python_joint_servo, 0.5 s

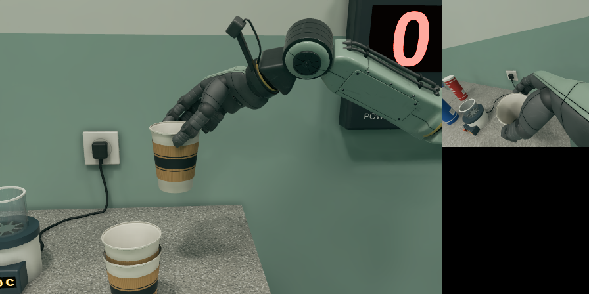R joints -89 40 76 -33 -69 96, 193 809 274, -10 72 -69, 99 14 0, 81, tips 19 7 149, 31 107 150, 8 106 150, -13 49 74. Torso joints 745. Camera -543 797 447, 96 -8 -27, -8 -100 1
arm.servo_j([-1.545, 0.699, 1.325, -0.568, -1.201, 1.668])
arm.gripper.move(0.081)
arm.move_thumb(0.019, 0.007, 0.149)
arm.move_index(0.031, 0.107, 0.150)
arm.move_middle(0.008, 0.106, 0.150)
arm.move_ring(-0.013, 0.049, 0.074)
torso.move(0.745)

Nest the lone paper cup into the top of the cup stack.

arm.servo_j([-1.691, 0.854, 1.022, -0.707, -1.154, 1.887])
arm.gripper.move(0.076)
arm.move_thumb(0.019, 0.009, 0.149)
arm.move_index(0.031, 0.106, 0.150)
arm.move_middle(0.008, 0.104, 0.150)
